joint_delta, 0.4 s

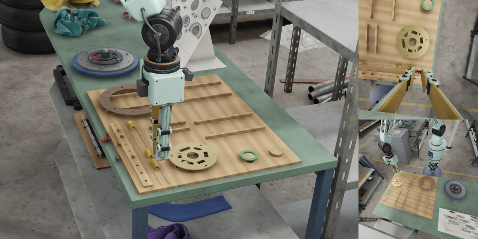R joints -7 42 102 0 35 -31, 811 97 90, 1 0 -100, 61 -79 0, 22. Torso joints 164. Base. Camera 1235 -1117 919, -26 83 -50, 95 32 4

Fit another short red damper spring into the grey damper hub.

R437473545498489628478 B500500500
